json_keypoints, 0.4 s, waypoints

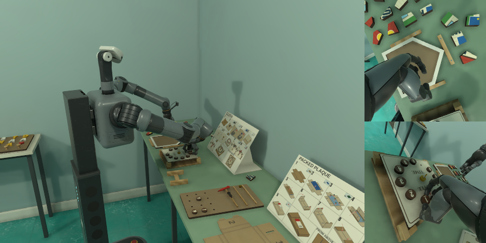R 561 49 41, -1 3 -100, -38 92 4, 9, tips 17 28 106, 26 63 107, 6 45 64, -14 43 57. L 600 355 108, 8 -70 -71, -8 -71 70, 14, tips 17 -25 107, 26 -68 109, 6 -44 74, -13 -40 67. Base. Camera -291 -1381 830, 46 83 -32, 87 -49 -2
{"right": {"points": [562.9, 44.8, 160.5, 566.9, 35.3, 40.1, 555.6, 62.5, 41.2], "thumb": [16.8, 28.2, 106.5], "index": [25.5, 63.3, 106.9], "middle": [5.6, 45.1, 63.7], "ring": [-13.6, 43.1, 56.6]}, "left": {"points": [590.4, 439.3, 192.9, 598.4, 342.5, 120.2, 601.3, 367.0, 96.2], "thumb": [17.0, -25.0, 107.3], "index": [25.9, -67.7, 108.5], "middle": [5.6, -44.1, 74.4], "ring": [-13.1, -40.2, 66.8]}, "base": [0.0, 0.0, 0.000]}

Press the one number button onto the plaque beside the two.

{"right": {"points": [562.8, 44.2, 160.2, 566.6, 33.7, 39.7, 554.9, 62.1, 40.8], "thumb": [16.8, 27.2, 106.6], "index": [25.6, 64.9, 107.2], "middle": [5.6, 45.2, 63.7], "ring": [-13.5, 43.2, 56.6]}, "left": {"points": [592.0, 439.3, 192.2, 599.9, 342.7, 119.4, 602.7, 366.9, 95.6], "thumb": [16.9, -25.0, 107.3], "index": [25.6, -67.0, 108.5], "middle": [5.6, -44.2, 74.0], "ring": [-13.1, -40.2, 66.9]}, "base": [0.0, -0.2, 0.000]}
